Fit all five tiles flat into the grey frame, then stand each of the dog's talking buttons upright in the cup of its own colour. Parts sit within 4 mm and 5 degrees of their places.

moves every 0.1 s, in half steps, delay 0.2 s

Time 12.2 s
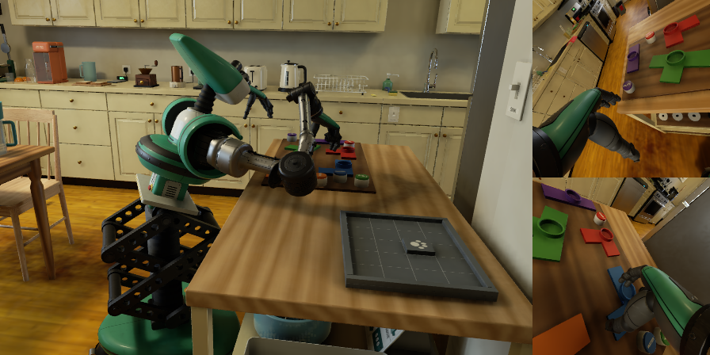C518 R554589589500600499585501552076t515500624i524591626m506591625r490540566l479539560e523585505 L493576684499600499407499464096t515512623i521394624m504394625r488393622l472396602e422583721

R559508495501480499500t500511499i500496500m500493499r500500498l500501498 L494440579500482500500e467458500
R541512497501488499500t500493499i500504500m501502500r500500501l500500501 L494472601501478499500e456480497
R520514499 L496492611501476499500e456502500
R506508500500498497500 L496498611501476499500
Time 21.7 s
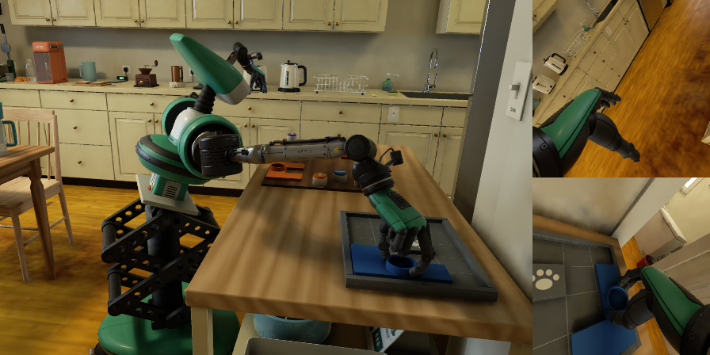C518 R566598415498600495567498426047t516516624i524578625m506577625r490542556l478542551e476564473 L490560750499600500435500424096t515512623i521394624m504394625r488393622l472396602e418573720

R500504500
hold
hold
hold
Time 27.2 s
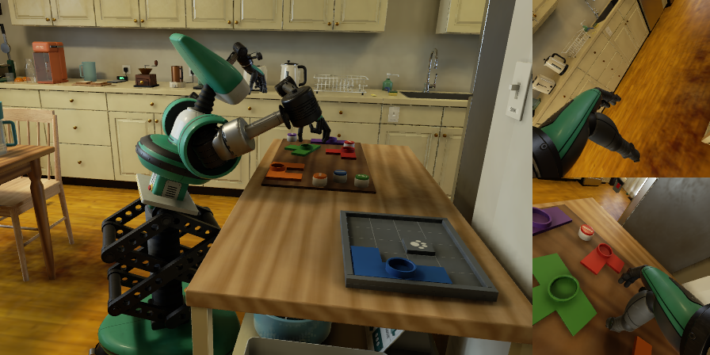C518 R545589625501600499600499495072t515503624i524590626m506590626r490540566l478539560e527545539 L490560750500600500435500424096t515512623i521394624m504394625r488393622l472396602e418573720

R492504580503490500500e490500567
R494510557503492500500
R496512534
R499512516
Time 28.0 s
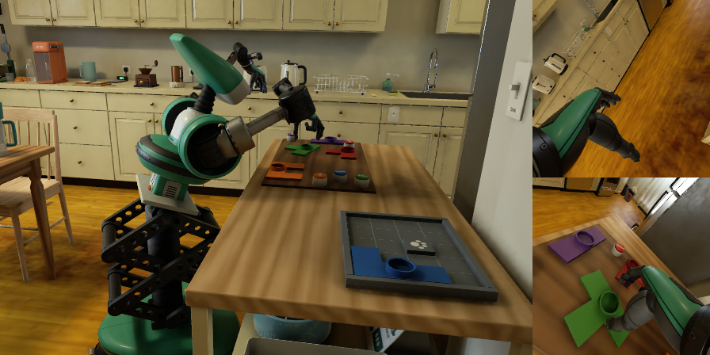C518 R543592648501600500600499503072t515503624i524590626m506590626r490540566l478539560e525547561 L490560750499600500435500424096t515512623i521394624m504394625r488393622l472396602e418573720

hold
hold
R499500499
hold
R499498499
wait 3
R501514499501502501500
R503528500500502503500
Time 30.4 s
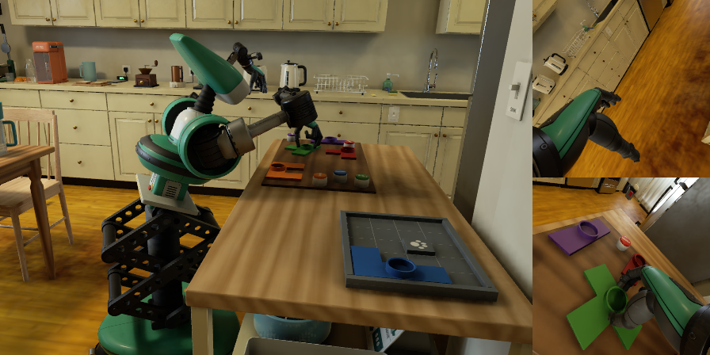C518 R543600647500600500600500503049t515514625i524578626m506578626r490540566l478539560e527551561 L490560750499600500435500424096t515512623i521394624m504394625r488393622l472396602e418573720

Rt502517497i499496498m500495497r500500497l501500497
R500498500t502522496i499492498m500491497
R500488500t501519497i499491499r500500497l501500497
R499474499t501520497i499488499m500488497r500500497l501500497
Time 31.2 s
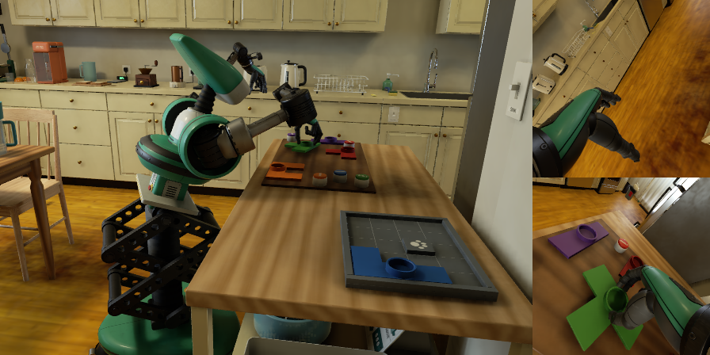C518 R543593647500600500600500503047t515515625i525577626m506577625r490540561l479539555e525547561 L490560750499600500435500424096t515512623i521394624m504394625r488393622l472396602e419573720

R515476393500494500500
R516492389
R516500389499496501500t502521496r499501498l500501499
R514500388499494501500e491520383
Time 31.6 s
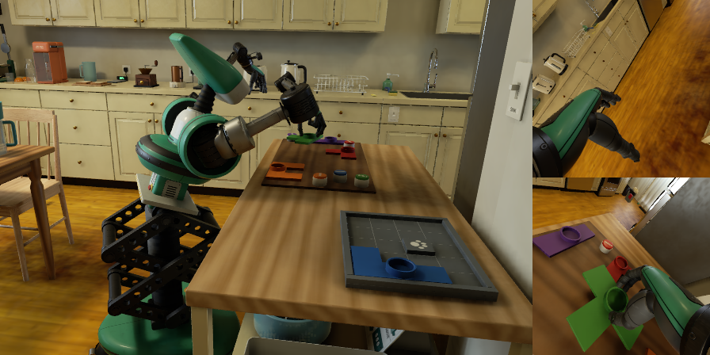C518 R545586634500600500600500506047t515515624i524577625m506577625r490541558l479539553e527545547 L490560750500600500435500424096t515512623i521394624m504394625r488393622l472396602e418573720

R514498388499494501500e482522382
R514498388499494501500r500501499l500501499e473526388
R514500388499494501500e466534392
R514500388499494501500e457536397
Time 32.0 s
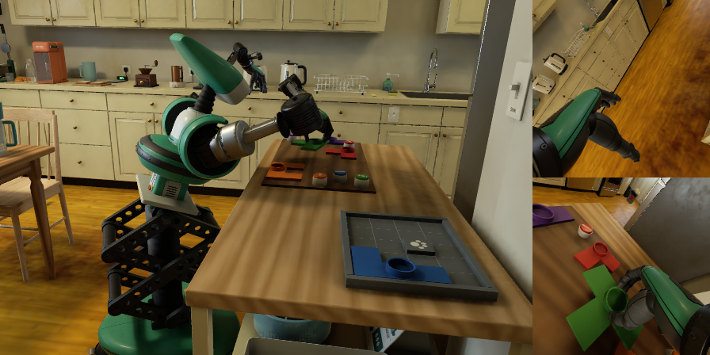C518 R548586610500600500600500510047t515515624i524577625m506577625r490542557l479540552e525549523 L490560750500600500435500424096t515512623i521394624m504394625r488393622l472396602e418573720

R514500388499496501500
R514498388499496501500
R514498388499494501500
R514500388499494501500
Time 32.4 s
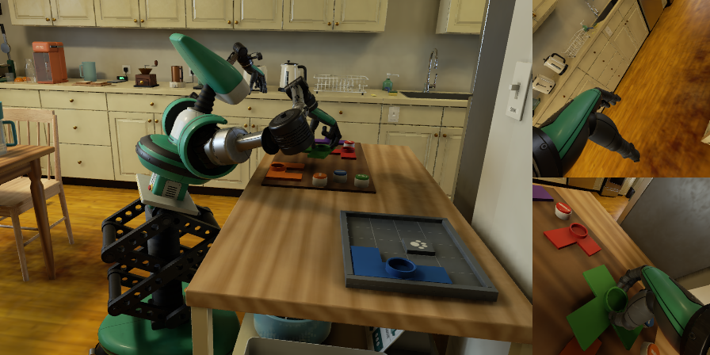C518 R551586587500600500599500514047t515515624i524577625m506576625r490542556l478541551e516557500 L490560750499600500435500424096t515512623i521394624m504394625r488393622l472396602e418573720

R514498388499494499500
R513500389499494499500
R514500391499494501500
R516500389499496501500
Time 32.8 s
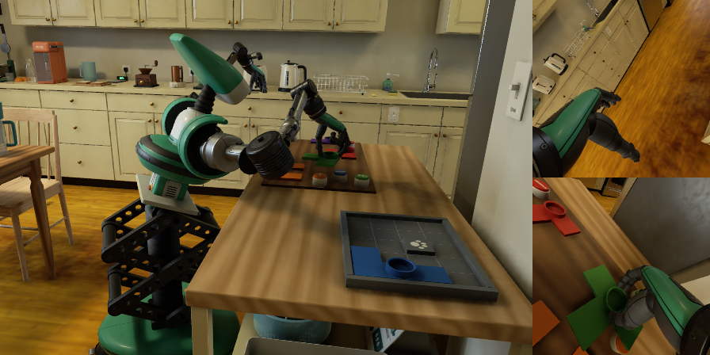C518 R554586563500600500598500518047t516515624i524577625m506576625r490542556l478541551e502569484 L490560750500600500435500424096t515512623i521394624m504394625r488393622l472396602e418573720

R514498388499496501500
R514498388500494500500e443538477
R513498389500494500500e451538485 Le494496497
R514500391500494500500e460532490
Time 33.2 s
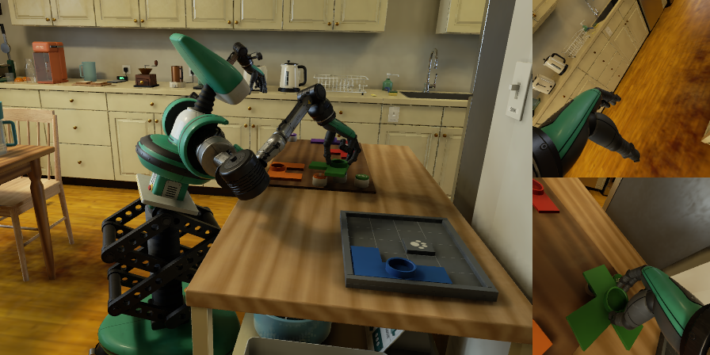C518 R558586536500600499598500522047t516515624i524577625m506576625r490542556l478541551e485580474 L490560750500600500435500424096t515512623i521394624m504394625r488393622l472396602e419573720

R514498391500494500500e466524493
R513500389499494501500e474518495
R514498388e481514496
R516500389499496499500e486508498
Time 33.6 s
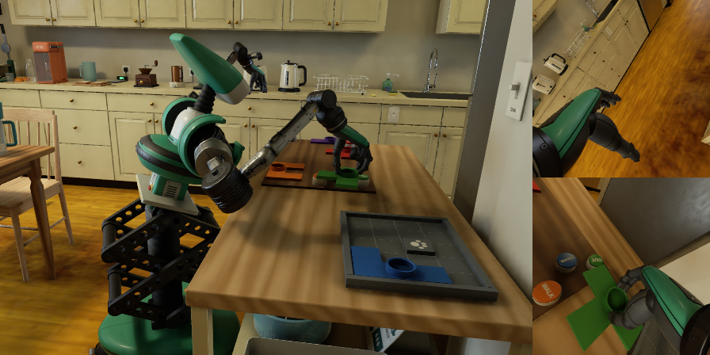C518 R561586513500600500596500526047t516515624i524577625m506576625r490542556l478541551e477586473 L490560750500600500435500424096t515512623i521394624m504394625r488393622l472396602e417572720

R514500391499494499500e493504499
R513498389500494500500e503496500
R513498389500494500500e510492501
R514498391499494499500e517488502
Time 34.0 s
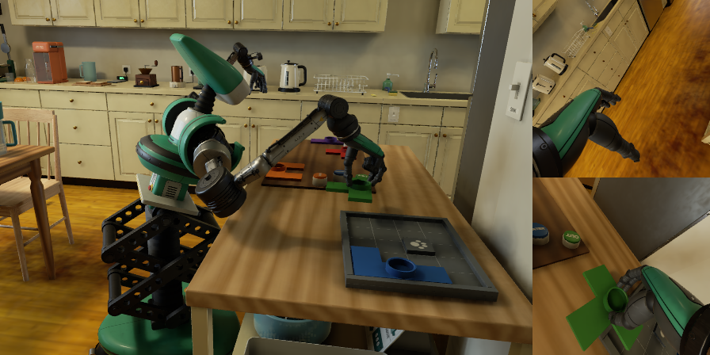C518 R564586492500600500596500530047t516515624i524577625m506576625r490542556l478541551e475587472 L490560750499600500435500424096t515512623i521394624m504394625r488393622l472396602e418572720

R514498391497494500500e526484505
R514498391497494500500
R516500395
R515500402499496499500
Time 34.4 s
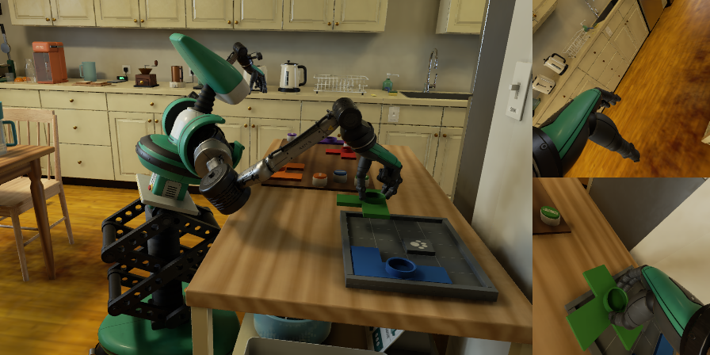C518 R567586466499600500594501534047t516515624i524577625m506576625r490542556l478541551e481583473 L490560750500600500435500424096t515512623i521394624m504394625r488393622l472396602e418572720

R511506420
R509510443497496500500
R506512470497498500500
R503512491
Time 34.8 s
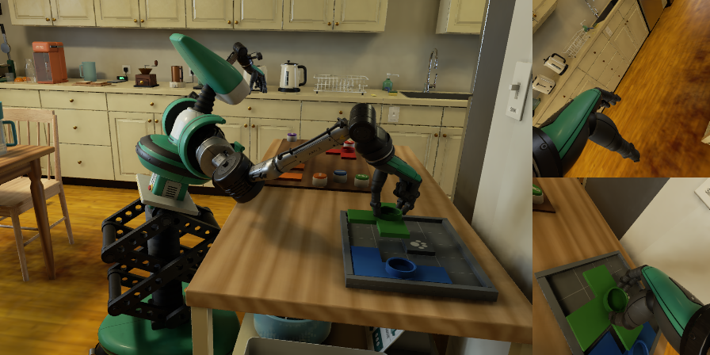C518 R570587448500600500593500537047t516515624i524577625m506576625r490542556l478541551e487578475 L490560750500600500435500424096t515512623i521394624m504394625r488393622l472396602e418572720

R500508500
R500502500
hold
hold
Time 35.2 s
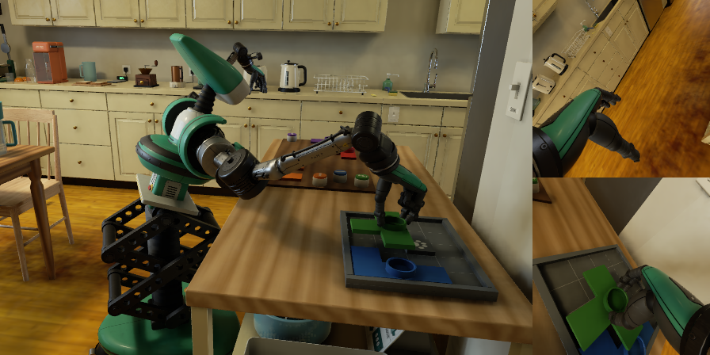C518 R570589444500600499593500538047t516515624i524577625m506576625r490542556l478541551e489577476 L490560750500600500435500424096t515512623i521394624m504394625r488393622l472396602e418572720

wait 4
R500498503
hold
hold
hold
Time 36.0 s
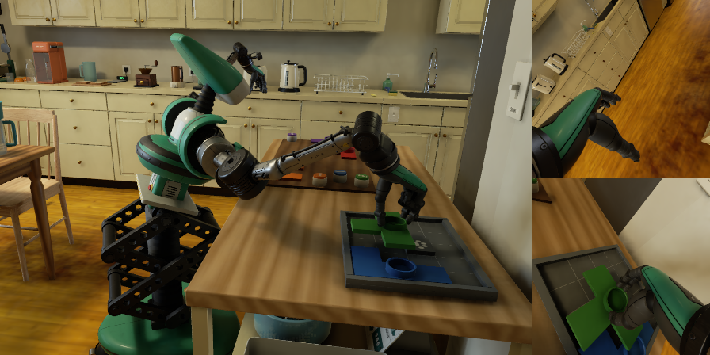C518 R570589444500600499593500538047t516515624i524577625m506576625r490542556l478541551e489577476 L490560750499600500435500424096t515512623i521394624m504394625r488393622l472396602e418572720

R499506499503502500500
R498512496506502500500
R498522496
R499528499
R500528500
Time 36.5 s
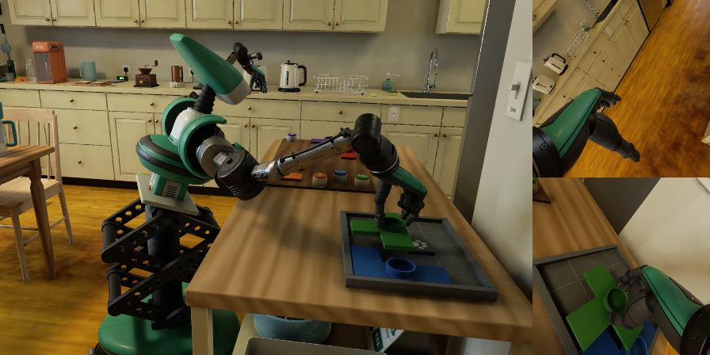C518 R570591444500600501593499537047t516515624i524577625m506576625r490542556l478541551e488577476 L490560750500600500435500424096t515512623i521394624m504394625r488393622l472396602e418572720

R500520500
R500514500
R500510500
R500510500
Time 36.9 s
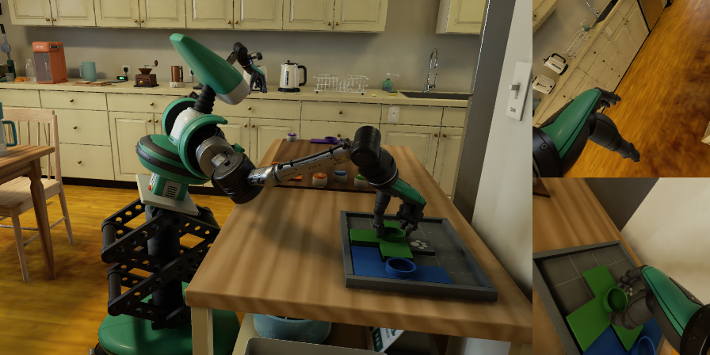C518 R570596444500600501593500537047t516515624i524577625m506576625r490542556l478541551e486579475 L490560750499600500435500424096t515512623i521394624m504394625r488393622l472396602e418572720

R500508500
hold
R500500500
hold
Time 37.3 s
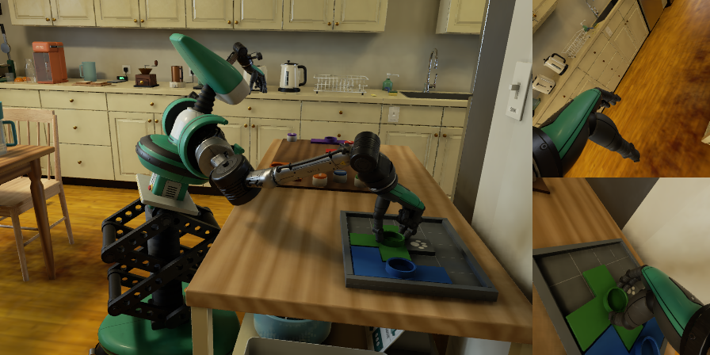C518 R570599444500600501593500537047t516515624i524576625m506576625r490542556l478541551e485580475 L490560750500600500435500424096t515512623i521394624m504394625r488393622l472396602e418572720

hold
Rt500511499i500495499m500495499
Rt500499500i500499500m500499500
R500496500i500501500m500501500
R497494500t500499500i500502500m500502500
R497490500t500499500i500503500m500503500
R499482501t500498500i500503500m500503500
R500468503t500493500i499508500m500508500r500500503l500500502
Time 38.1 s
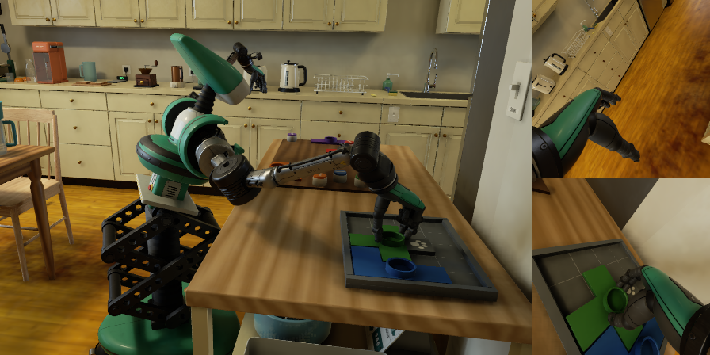C518 R570598444500600501593499537051t516512624i524578625m506578626r490542556l478541551e485580475 L490560750499600500435500424096t515512623i521394624m504394625r488393622l472396602e418572720

R500458508t500491500i499511500m500511500r500499504l500499503
R503462535r500498508l501497504
R504472566499502501500t500497500i500504500l501499505
R505484592e470524488
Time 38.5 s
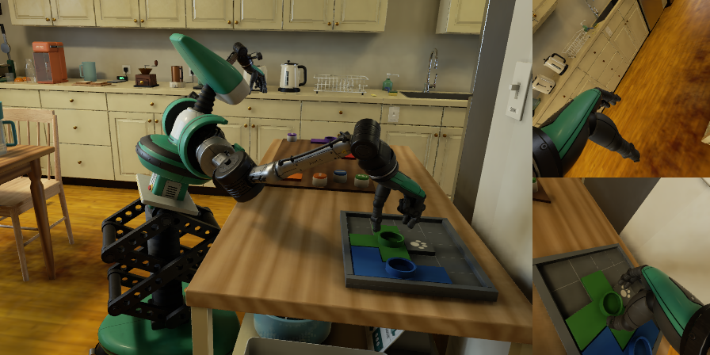C518 R571591447500600501593499537071t516504625i523589625m506589626r490541561l478540554e487578475 L490560750500600500435500424096t515512623i521394624m504394625r488393622l472396602e418572720

R505494603500504500500r500500502l500501503e471526490
R507498607r500500502l500500502e476522494
R507500610e484514496
R507498610500502500500e492506500 Le493496496
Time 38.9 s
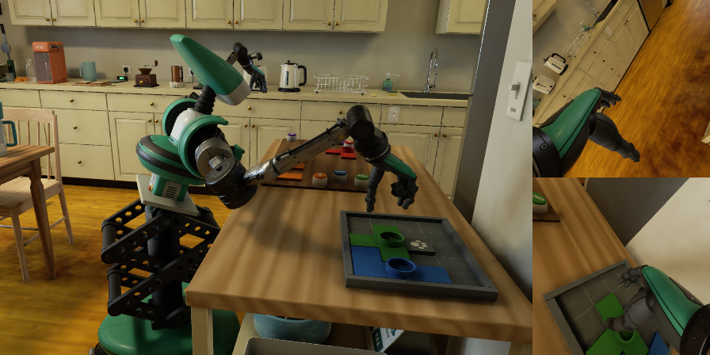C518 R572589468500600500594500534072t516503625i524590625m506591626r490540565l479539558e481583473 L490560750499600500435500424096t515512623i521394624m504394625r488393622l472396602e418573720

R507500610500504500500e499504501
R507498610
R505502609501502501500
R507500610503502500500
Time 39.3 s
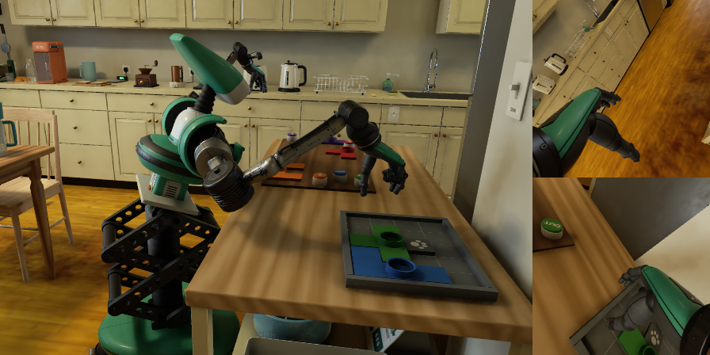C518 R573589491500600500594500533072t516503625i524590625m506591626r490540566l478539559e480583473 L490560750500600500435500424096t515512623i521394624m504394625r488393622l472396602e418572720

R507498610501504499500
R507498610
R507498610500502500500
R505500609500502500500
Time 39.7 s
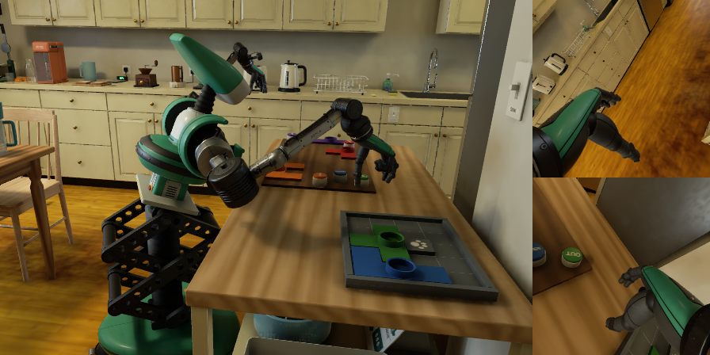C518 R575589514500600500595499531072t516503625i524590625m506591626r490540566l478539559e485580475 L490560750499600500435500424096t515512623i521394624m504394625r488393622l472396602e418572720

R505500609500502500500
R505498609500502500500
R507498610500502500500
R508498609501504499500e555468538
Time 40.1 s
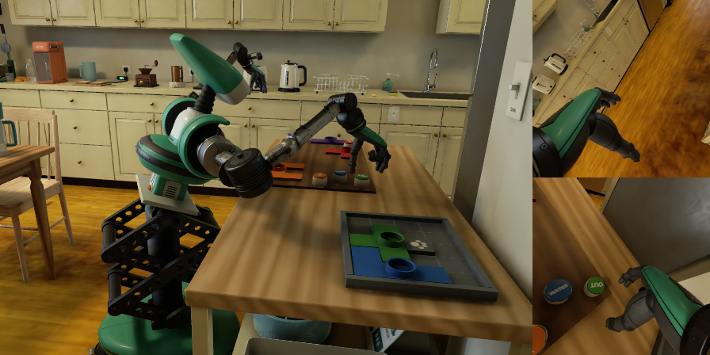C518 R576589538500600500596500529072t516503625i524590625m506591626r490540566l478539559e495575479 L490560750499600500435500424096t515512623i521394624m504394625r488393622l472396602e418572720

R507498610e557462542 Le500502503
R505498609501502499500e556460549
R505500609500502500500
R508498609500504500500
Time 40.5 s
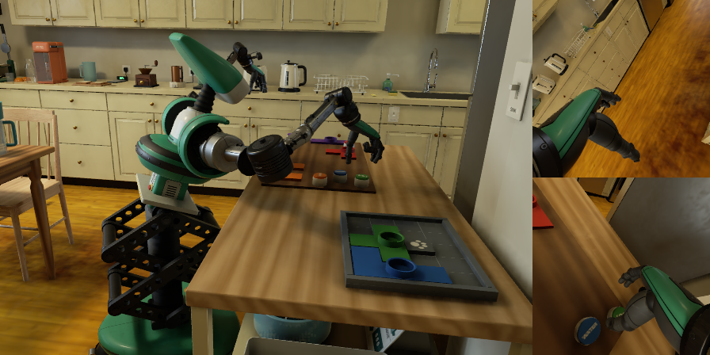C518 R577589561500600500596500528072t516503625i524590625m506591626r490540566l478539559e507567488 L490560750499600500435500424096t515512623i521394624m504394625r488393622l472396602e418573720

R507498610
R505498609501502499500
R505500609501502499500e545468580
R505500609e540466586
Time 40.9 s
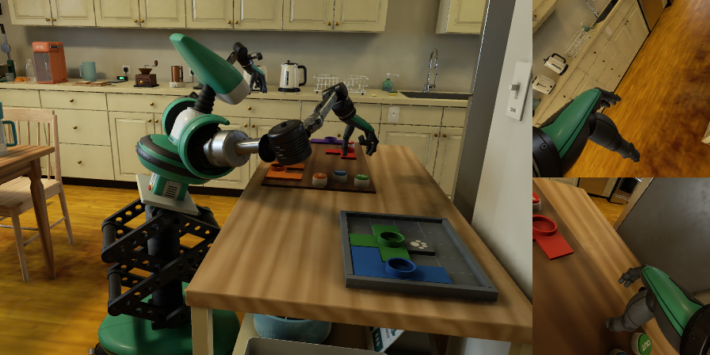C518 R579589584500600500597500525072t516503625i524590625m506591626r490540566l478539559e519561503 L490560750500600500435500424096t515512623i521394624m504394625r488393622l472396602e418573720

R505498609500504500500
R505498609
R507498610500502497500
R507500610500502497500
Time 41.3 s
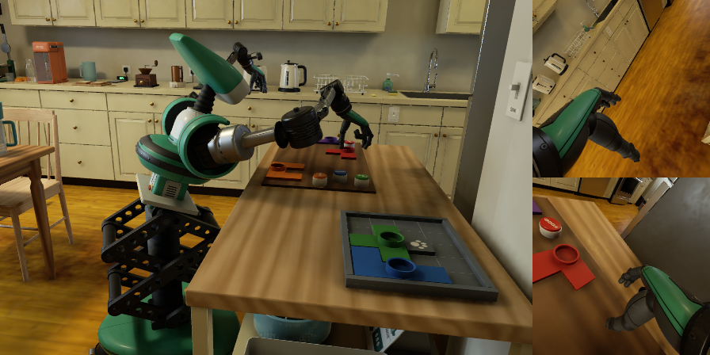C518 R580589604499600500597501523072t516503625i524590625m506591626r490540566l478539559e526556517 L490560750499600500435500424096t515512623i521394624m504394625r488393622l472396602e418572720

R505500609e509488602
R505500600501502499500e502490595
R503502588501504499500e498496588
R504506566
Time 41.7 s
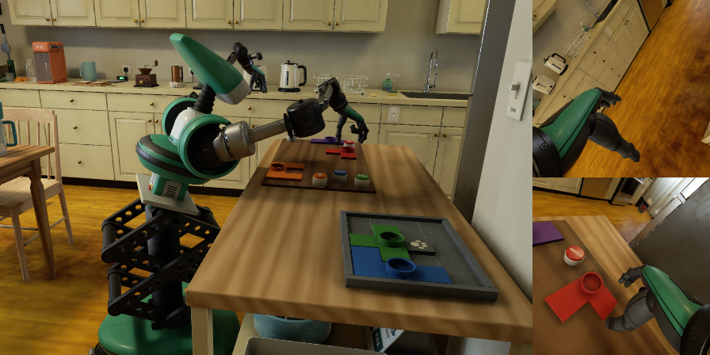C518 R582589627499600499597501522072t516503625i524590625m506591626r490540566l478539559e530553539 L490560750499600500435500424096t515512623i521394624m504394625r488393622l472396602e418573720

R504512545
R504510523
R500510506
hold
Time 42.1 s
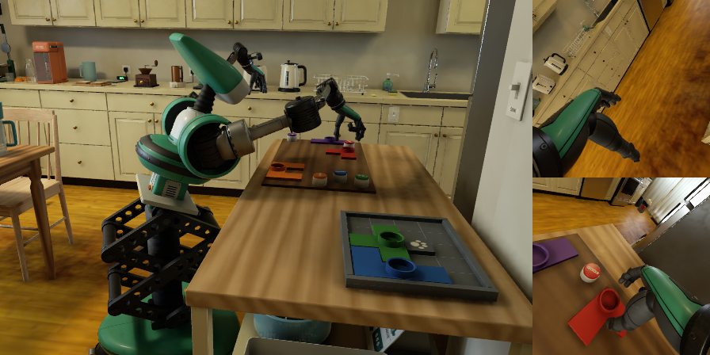C518 R583591640500600499598501521072t516503625i524590625m506591626r490540566l478539559e529554555 L490560750499600500435500424096t515512623i521394624m504394625r488393622l472396602e418572720

hold
hold
R506514497
R510530495
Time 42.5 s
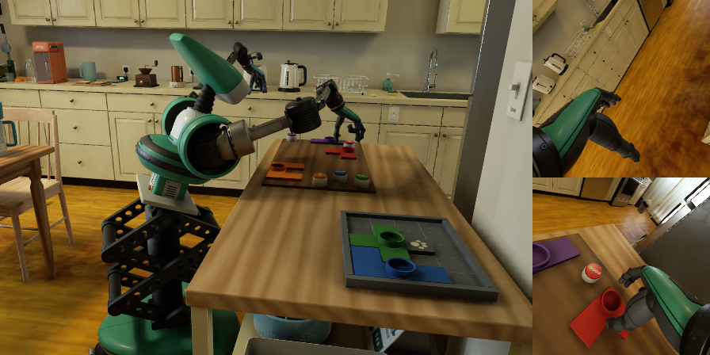C518 R582592640500600500598500521072t516503625i524590625m506591626r490540566l478539559e530554555 L490560750500600500435500424096t515512623i521394624m504394625r488393622l472396602e418572720

R510538495
R504532498
R499522499
R497512500
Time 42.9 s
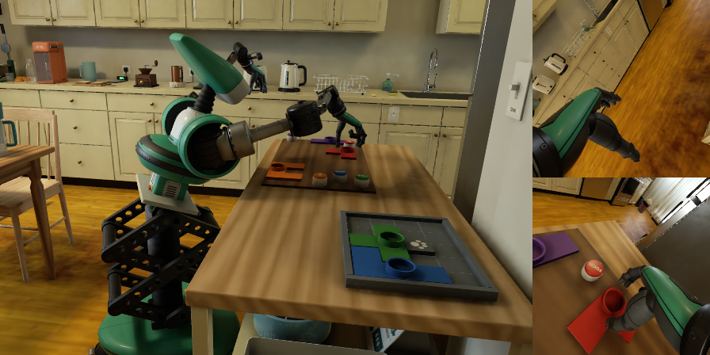C518 R584598640500600500598500521072t516503625i524590625m506591626r490540566l478539559e531557554 L490560750499600500435500424096t515512623i521394624m504394625r488393622l472396602e418572720

hold
R500502500
hold
hold
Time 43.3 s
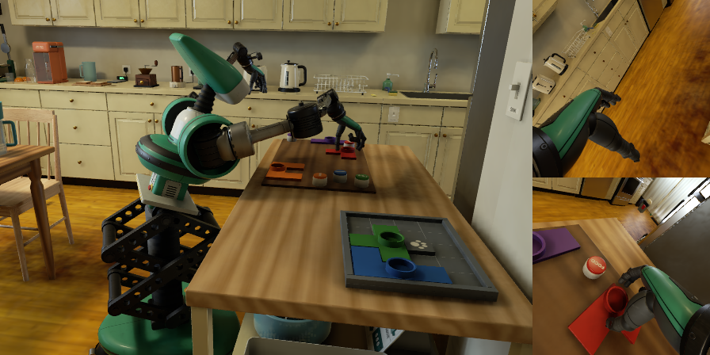C518 R584600640500600500598500521072t516503625i524590625m506591626r490540566l478539559e531558554 L490560750500600500435500424096t515512623i521394624m504394625r488393622l472396602e418572720

Rt499502500i500497500m500497500
R500500500501500499500t499508500i500492500m500492500
Rt500511500i500488500m500488500
Rt500511500i500488500m500488500
Rt500510500i500488500m500488500
Rt499500500i500495500m500487500
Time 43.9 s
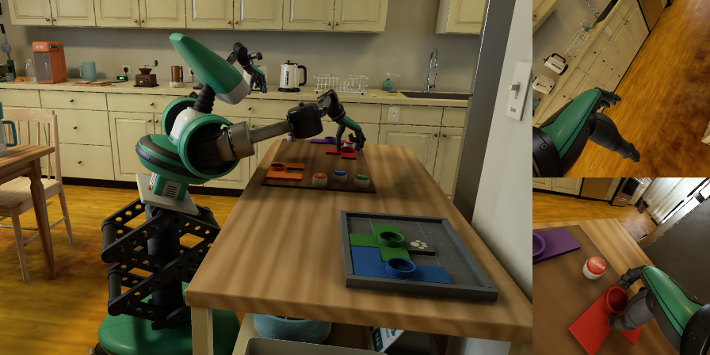C518 R584601640501600500598499521058t515510625i524583625m506583626r490540566l478539559e531558554 L490560750500600500435500424096t515512623i521394624m504394625r488393622l472396602e418572720

Rt500502499i500499499m500499499
R499500499t501512498i499497499m500498498r500500498l500500499
R499498499t502523497i499494499m500497497r500500497l501500497
R499488499i499491499m500493498
